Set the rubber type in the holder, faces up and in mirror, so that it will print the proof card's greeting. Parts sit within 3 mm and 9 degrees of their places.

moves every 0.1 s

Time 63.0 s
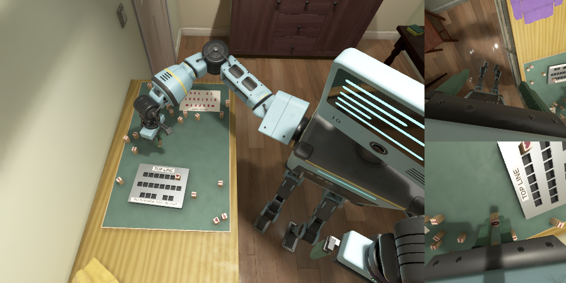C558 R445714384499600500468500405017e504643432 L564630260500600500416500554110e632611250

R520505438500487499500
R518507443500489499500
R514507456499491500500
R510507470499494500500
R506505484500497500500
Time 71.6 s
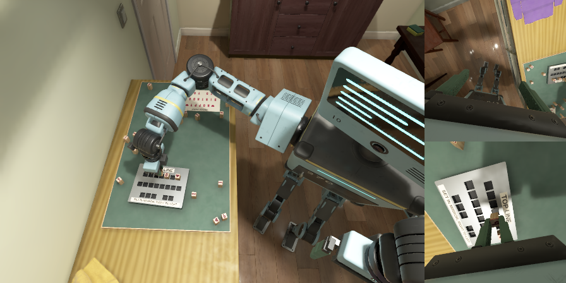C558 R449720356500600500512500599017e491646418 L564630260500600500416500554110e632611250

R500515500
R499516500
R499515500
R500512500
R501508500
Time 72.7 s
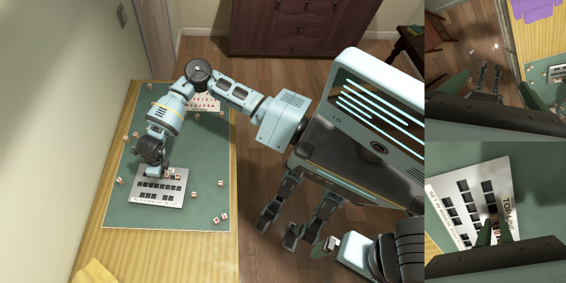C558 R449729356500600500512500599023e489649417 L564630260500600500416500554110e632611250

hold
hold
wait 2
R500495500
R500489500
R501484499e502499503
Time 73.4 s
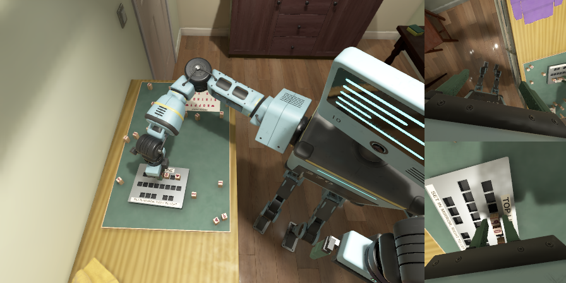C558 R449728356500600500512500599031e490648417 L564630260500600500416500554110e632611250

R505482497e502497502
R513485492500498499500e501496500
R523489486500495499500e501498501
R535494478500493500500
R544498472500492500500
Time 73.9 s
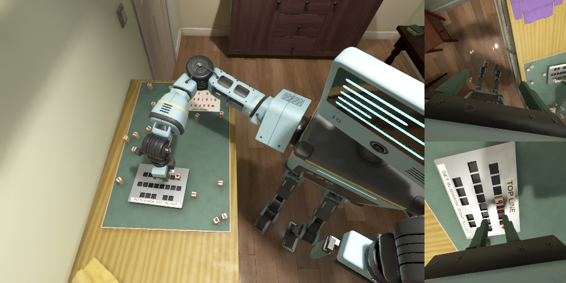C558 R459720349500600500505500600031e490648418 L564630260500600500416500554110e632611250

R548500469500492500500
R549501469500492500500
R550501468500491500500
R550500468500491500500
R549501468500491499500e489566460
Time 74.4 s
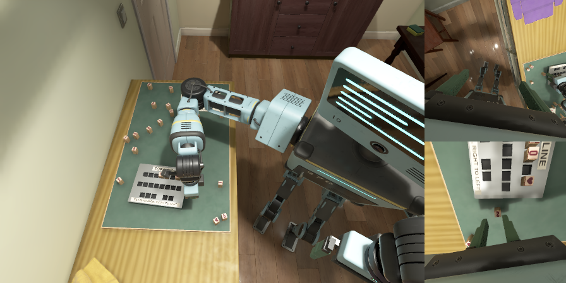C558 R486720332500600500489500599031e484670409 L564630260500600500416500554110e632611250

R549503468500491499500e492552452
R547505469500491500500e493533451
R543507472500492500500e495518455
R534509479500494500500e497509465
R523508486500496500500e498503476
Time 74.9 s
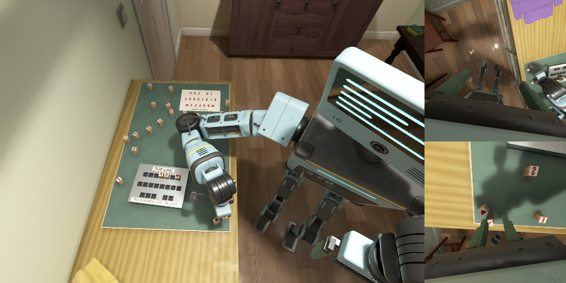C558 R508722317500600500475500597031e480687385 L564630260500600500416500554110e632611250

R513506492500498499500e498500487
R505503497500499499500e499498495
R501501499e500499499
Re500498500
hold
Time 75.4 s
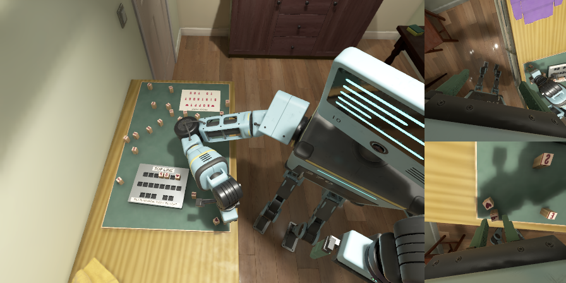C558 R513724314500600500472500596031e480687381 L564630260500600500416500554110e632611250

R500500500
R500501500
R500504500500498500500
R500508500500497500500
R500511499500498500500
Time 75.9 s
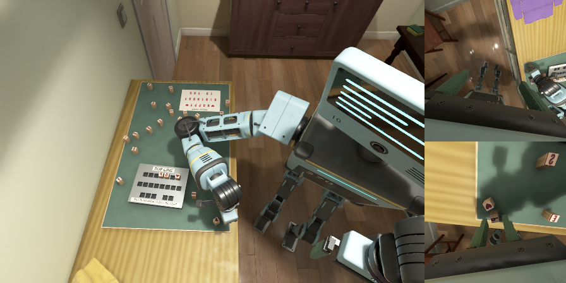C558 R513726314500600500470500595031e480687381 L564630260500600500416500554110e632611250

R501512500500499500500
R501510500
R500506500
R500503500
R500501500
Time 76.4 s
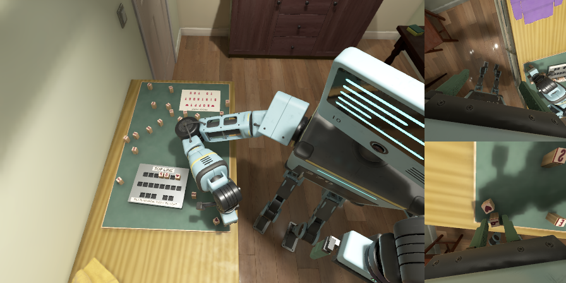C558 R513731314500600500469500595031e481689382 L564630260500600500416500554110e632611250

hold
R500500500500500500469
hold
hold
hold
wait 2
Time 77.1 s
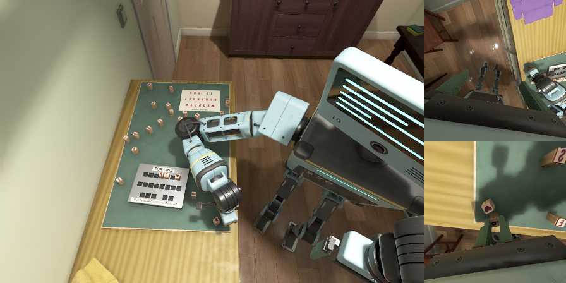C558 R513731314500600500469500595017e481689382 L564630260500600500416500554110e632611250

R500494500
R500487500
R500480500
R499475501500498500500e496486496
R493473504500492500500e494477504
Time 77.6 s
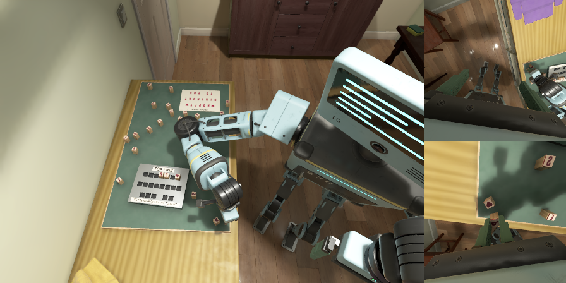C558 R513722314500600500468500595017e479686381 L564630260500600500416500554110e632611250

R486475509500485500500
R476483515501474500500
R467491520501465500500
R464497521500461500500
R464499521500460500500
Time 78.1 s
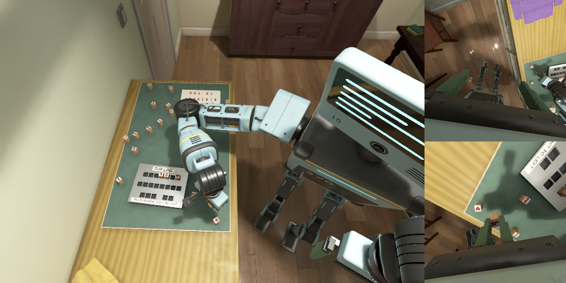C558 R501714321500600501430500571017e480674395 L564630260500600500416500554110e632611250

R465499521500461501500
R465500521500461501500
R465500521500460501500
R464500521500460501500
R464500521500461500500
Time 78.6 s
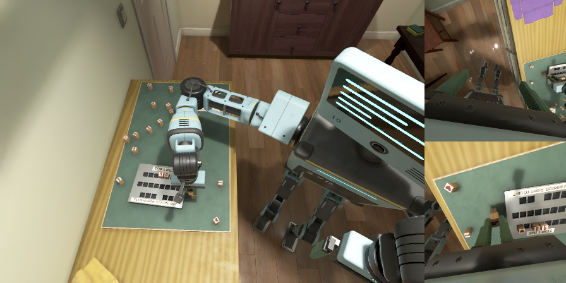C558 R482714333500600500400500505017e485664411 L564630260500600500416500554110e632611250

R465500521500461500500
R465500522500460501500
R464501522500459501500
R464501522500459501500
R464503521500459500500
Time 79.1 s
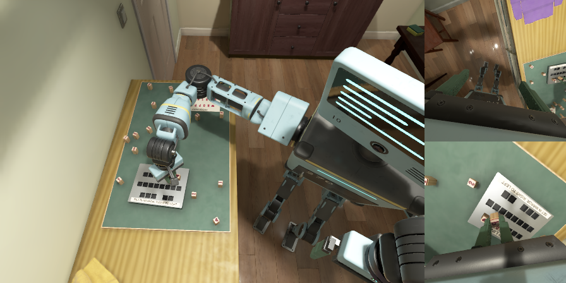C558 R460715346500600500429500429017e489657418 L564630260500600500416500554110e632611250

R463505521500459501500
R466507520500462501500
R473507516501470501500
R481507511501479501500
R490505506500488501500
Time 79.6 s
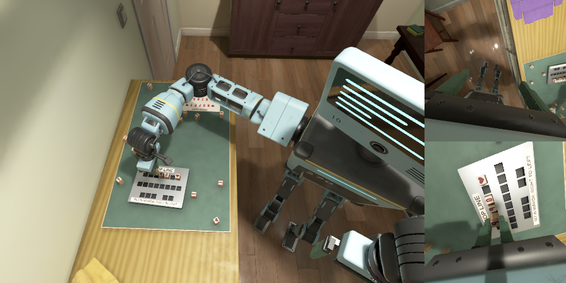C558 R444718356500600500483500402017e489656418 L564630260500600500416500554110e632611250

R497502502500495500500
R499500501500498500500
R500500500
hold
hold
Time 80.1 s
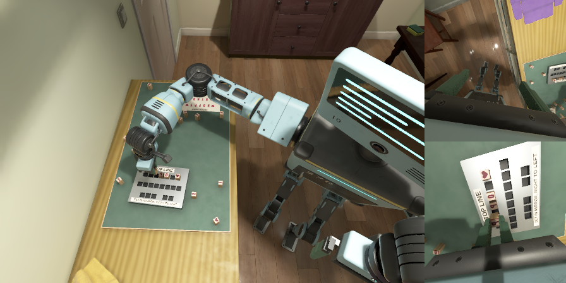C558 R443719357500600500488500401017e489656418 L564630260500600500416500554110e632611250

R500503499
R500508499
R500513499
R500515500
R500516500
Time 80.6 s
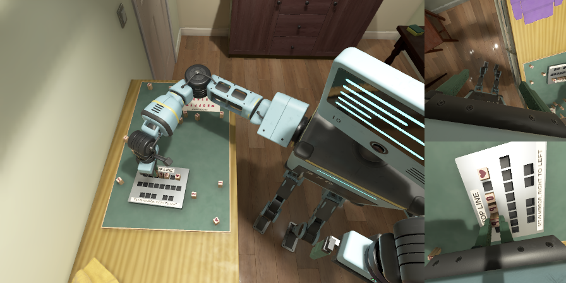C558 R443724356500600500488500401017e489657418 L564630260500600500416500554110e632611250

R500515500
R500512500
R500509500
hold
R501503500
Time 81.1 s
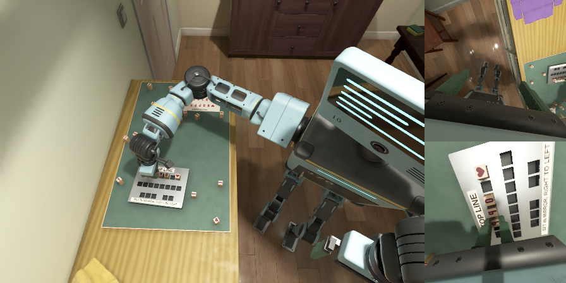C558 R443729357499600500488500401017e488658417 L564630260500600500416500554110e632611250

hold
hold
R500503500500500499514
hold
hold
hold
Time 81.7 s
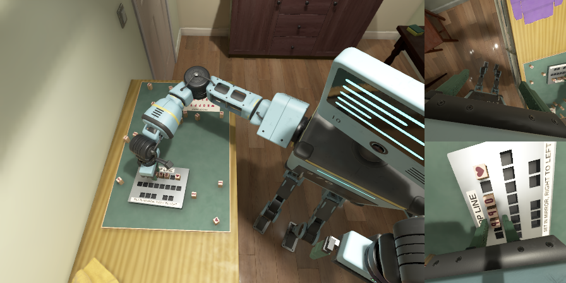C558 R443730356500600500488500401031e488658417 L564630260500600500416500554110e632611250

hold
hold
hold
R500495500
R500490500
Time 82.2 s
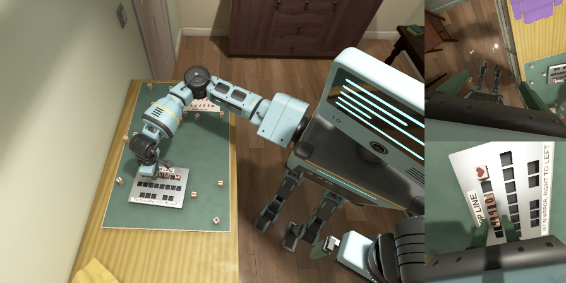C558 R443728356500600500488500401031e488658417 L564630260500600500416500554110e632611250

R500486500500501500500
R498484500500504500500
R492486499500512500500
R486492498500522500500
R480497497500533500500
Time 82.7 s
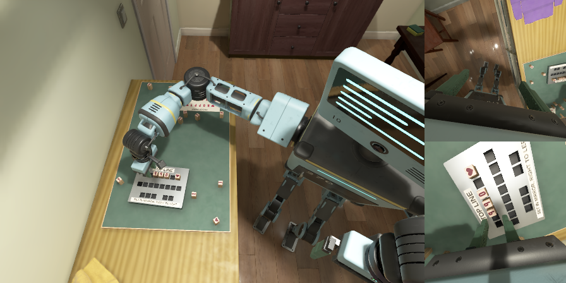C558 R440722356500600500469499405031e488659416 L564630260500600500416500554110e632611250

R475499496500542499500
R472499496500547499500
R471500495500548500500
R471501495500548500500e490515476
R471501495500549500500e491512474
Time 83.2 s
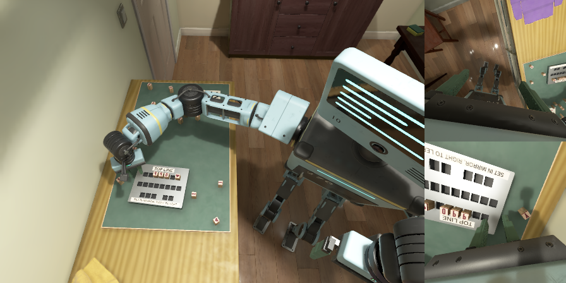C558 R423722354500600500404500471031e482669405 L564630260500600500416500554110e632611250

R470499496500549500500e491513470
R471502496500548500500
R473504496500546500500
R475505496500542500500
R480506497500533500500
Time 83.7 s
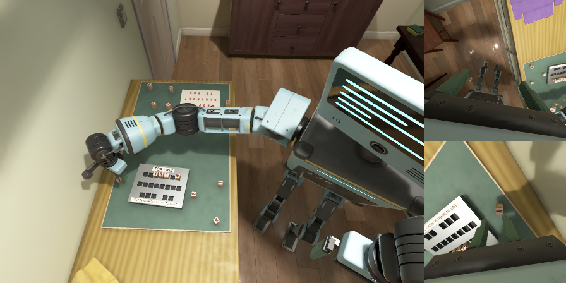C558 R408723351501600499415501553031e478674387 L564630260500600500416500554110e632611250

R486506498501523501500
R492504499501513501500
R496502500500505501500
hold
R500500500500500500500
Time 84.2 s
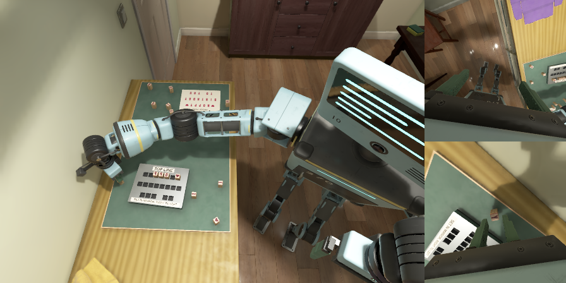C558 R405724351500600500426500567031e477674380 L564630260500600500416500554110e632611250

R500500500
hold
R500501500
R500504499
R500508499500501500500
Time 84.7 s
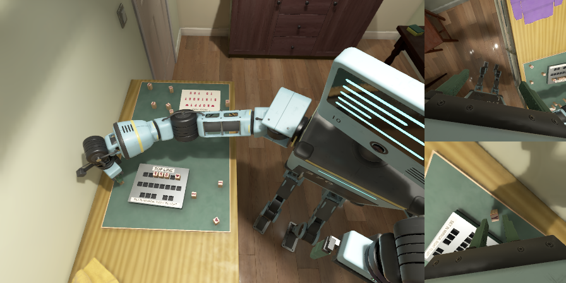C558 R405726351500600500426500567031e477674380 L564630260500600500416500554110e632611250

R500511499
R500512499
R500510499
R500507500
R500503500
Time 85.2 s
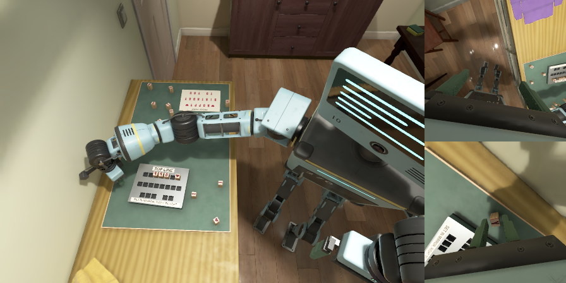C558 R405731351500600500426500568031e477676379 L564630260500600500416500554110e632611250

hold
R500500500500500500469
hold
hold
hold
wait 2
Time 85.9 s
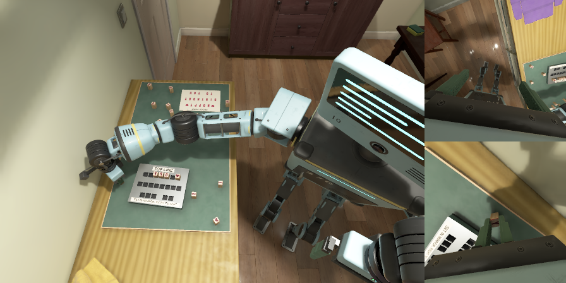C558 R405731351500600500426500568017e477676379 L564630260500600500416500554110e632611250

R502494500500501500500
R504487501500504500500
R512480503500511500500
R522476505500519500500
R532477508500527499500
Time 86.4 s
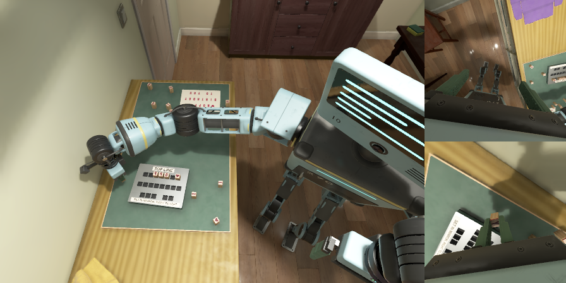C558 R409724351499600500435499576017e478674389 L564630260500600500416500554110e632611250

R540481509499533499500
R543488509499536499500
R544496509499538498500
R538502508500533498500
R529505506500524498500
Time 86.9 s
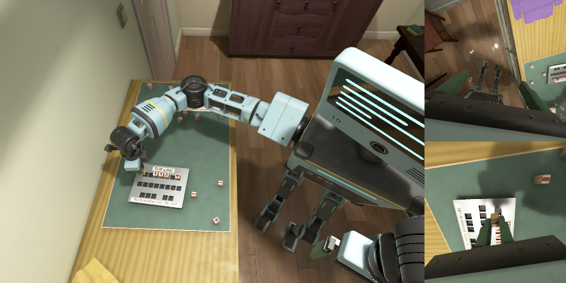C558 R431718356499600500493500600017e486663412 L564630260500600500416500554110e632611250

R517504503499515499500
R508502502499507500500
R502501501500502500500
hold
hold
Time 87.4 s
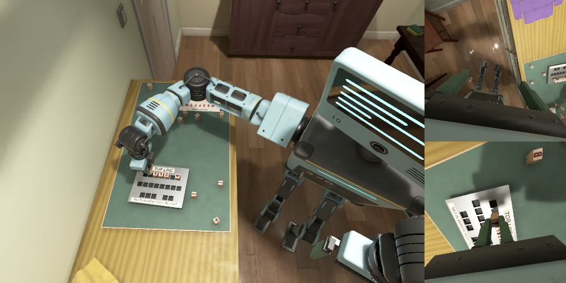C558 R437719357500600500512500599017e487659416 L564630260500600500416500554110e632611250

R500500500
hold
R500503500
R500506500
R500510500
R500514500
